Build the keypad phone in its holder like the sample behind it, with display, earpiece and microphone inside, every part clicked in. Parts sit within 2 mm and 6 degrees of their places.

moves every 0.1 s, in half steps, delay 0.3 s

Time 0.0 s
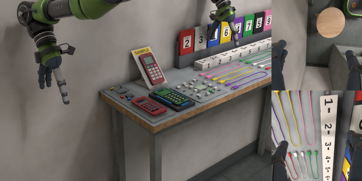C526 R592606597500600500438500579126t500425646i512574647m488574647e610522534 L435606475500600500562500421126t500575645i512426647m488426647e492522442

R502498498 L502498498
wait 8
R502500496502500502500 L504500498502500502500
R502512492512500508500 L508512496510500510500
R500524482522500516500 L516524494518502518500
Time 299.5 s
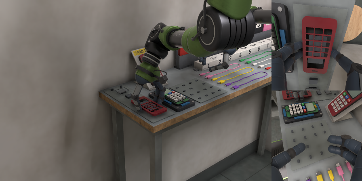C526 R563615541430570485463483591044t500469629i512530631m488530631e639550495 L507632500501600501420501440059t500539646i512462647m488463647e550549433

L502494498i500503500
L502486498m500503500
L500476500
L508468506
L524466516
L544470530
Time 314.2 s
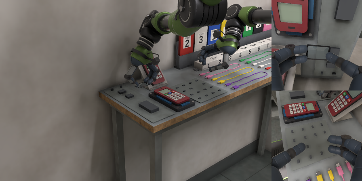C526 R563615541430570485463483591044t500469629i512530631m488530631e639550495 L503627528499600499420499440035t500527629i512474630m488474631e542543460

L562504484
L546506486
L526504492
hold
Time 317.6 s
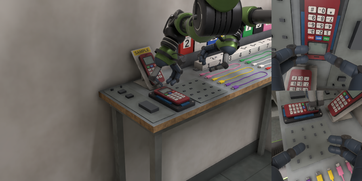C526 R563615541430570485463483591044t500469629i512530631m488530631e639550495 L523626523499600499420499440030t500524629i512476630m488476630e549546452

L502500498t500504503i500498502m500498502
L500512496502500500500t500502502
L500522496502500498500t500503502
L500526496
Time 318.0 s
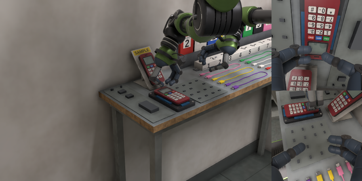C526 R563615541430570485463483591044t500469629i512530631m488530631e639550495 L523626523499600499420499440018t500517627i512482629m488482629e549546452

L500522498
L500520498
L500522498
L500528498i500500501m500500501
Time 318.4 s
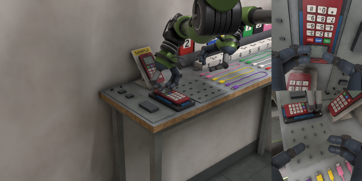C526 R563615541430570485463483591044t500469629i512530631m488530631e639550495 L523630523500600500420500440022t500520629i512481630m488481630e549546452

L500532498m500500501
L500532498t500497500i500502500m500502500
Lt500493499i500505499m500505499
Lt500488496i500509498m500509498
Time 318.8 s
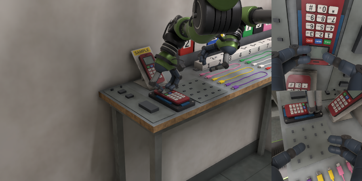C526 R563615541430570485463483591044t500469629i512530631m488530631e639549495 L523631523499600500420500440022t500520627i512481629m488481629e548546453

Lt500487495i500510497m500510497
Lt500492498i500507499m500507499
Lt500500502i500501502m500502502
Lt500505505i500498505m500498505
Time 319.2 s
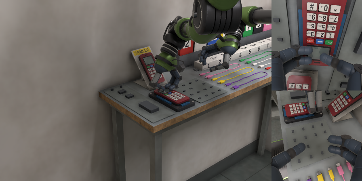C526 R563615541430570485463483591044t500469629i512530631m488530631e639549495 L524632523500600501420500440009t500512623i512486626m488486626e548546454

L496508490t500507505i500496505m500496505
L496494490t500509507i500495506m500495506
L496486490t500516507i500488506m500488506
L498482492t500510506i500494505m500494505
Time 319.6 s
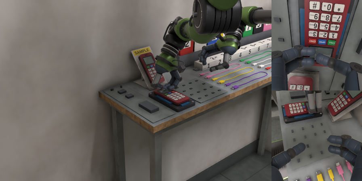C526 R563615541430570485463483591044t500469629i512530631m488530631e639550495 L524632524500600501420501440000t500507622i512490624m488490624e548546454

L500476494t500517504i500486503m500486503
L502470496t500522504i500484503m500483503
L502474496t500515503m500486502
Lt500506502
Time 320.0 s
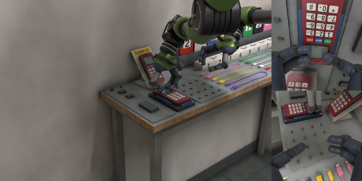C526 R562615541430570485463483591044t500469629i512530631m488530631e639550495 L523630523500600500420500440022t500520629i512481630m488481631e548546452

Li500497501m500498501
hold
hold
L498478490t500501502i500499502m500498502
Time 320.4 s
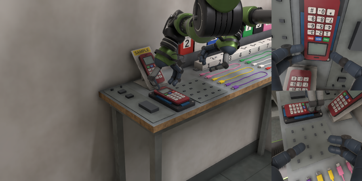C526 R563615541430570485463483591044t500469629i512530631m488530631e639550495 L523626522500600500420500440053t500536632i512466633m488466633e549547451

L496454478t500509513i500490513m500490513
L488436458t500510512i500488512m500488512
L482434438t500511508i500490508m500490508
L476440420t500506503
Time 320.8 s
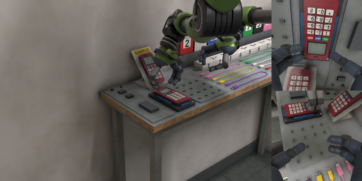C526 R563615541430570485463483591044t500469629i512530631m488530631e639550495 L523625522500600500420500440055t500537634i512464635m488464635e549547450

L474452414
L478468424
L484480442
L490490468
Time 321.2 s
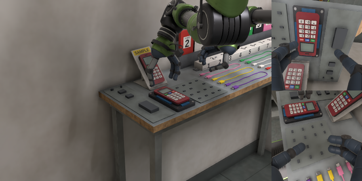C526 R563615541430570485463483591044t500469629i512530631m488530631e639550495 L520614511500600500420500440080t500549645i512452646m488452646e550549439

L496496486
hold
hold
hold
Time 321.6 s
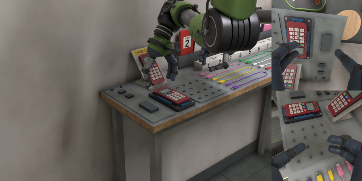C526 R563615541430570485463483591044t500469629i512530631m488530631e639550495 L517610502500600500420500440080t500549646i512452646m488452646e551550429

hold
hold
hold
hold
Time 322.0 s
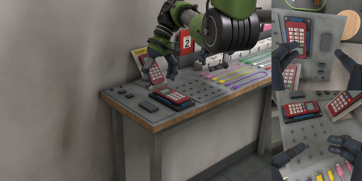C526 R563615541430570485463483591044t500469629i512530631m488530631e639550495 L517610502500600500420500440080t500549646i512452646m488452646e551550429

hold
hold
hold
hold
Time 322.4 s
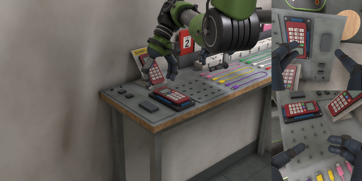C526 R563615541430570485463483591044t500469629i512530631m488530631e639550495 L517610502500600500420500440080t500549646i512452646m488452646e551550429

hold
hold
hold
hold
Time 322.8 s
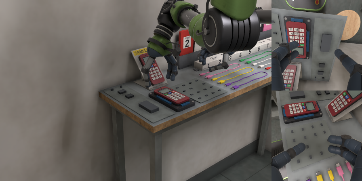C526 R563615541430570485463483591044t500469629i512530631m488530631e639550495 L517610502500600500420500440080t500549646i512452646m488452646e551550429

done
